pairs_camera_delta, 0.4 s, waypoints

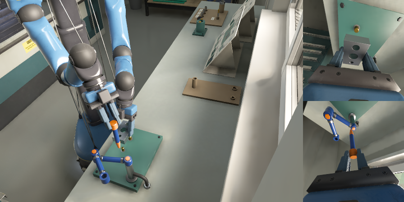R -123 69 765, 34 89 29, 80 -44 41, 24. L -117 125 1016, -6 91 41, 92 21 -33, 56. Base. Camera 886, -6 -74 -67

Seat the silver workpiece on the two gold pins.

R: position x=+0 y=-1 z=+0 grip=-24 | L: position x=+2 y=+14 z=+14 grip=-10 | base forward=+0 left=+0 turn_left=+0.0
